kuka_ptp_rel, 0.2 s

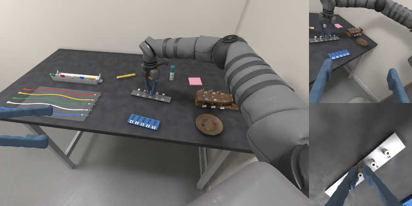R joints 93 34 -110 63 -105 89 77, 659 -306 38, 0 0 -100, -97 -24 0, 10. L joints 35 38 -11 117 -102 105 -56, 427 108 270, -8 -91 -40, -98 -1 21, 124. Camera 92 -37 579, 63 -32 -71, -46 -89 0

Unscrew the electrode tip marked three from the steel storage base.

R: PTP_REL {A1 0.56, A2 -0.19, A3 -1.18, A4 -0.01, A5 1.13, A6 -0.68, A7 -25.93}
R: GRIP(0.0)
